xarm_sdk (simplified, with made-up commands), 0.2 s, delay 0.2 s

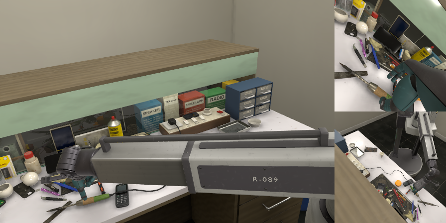R 814 -47 61, 0 0 -100, 56 -83 0, 48, tips 15 16 122, 23 80 123, 6 78 123, -9 31 78, -18 32 70. Camera 278 444 653, 34 -84 -43, -94 -34 -8
arm.set_servo_cartesian([814.4, -46.7, 61.0, 180.0, 0.2, 34.0])
arm.set_gripper_position(438)
arm.move_thumb(15.3, 16.2, 122.0)
arm.move_index(23.3, 80.0, 123.3)
arm.move_middle(6.2, 78.4, 122.6)
arm.move_ring(-8.6, 31.2, 78.3)
arm.move_little(-18.1, 32.4, 70.2)

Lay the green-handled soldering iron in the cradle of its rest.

arm.set_servo_cartesian([810.3, -47.3, 24.7, 180.0, 0.2, 34.0])
arm.set_gripper_position(409)
arm.move_thumb(15.4, 16.9, 122.0)
arm.move_index(23.3, 77.2, 123.3)
arm.move_middle(6.2, 77.2, 122.6)
arm.move_ring(-8.7, 30.4, 78.0)
arm.move_little(-18.2, 32.0, 71.2)
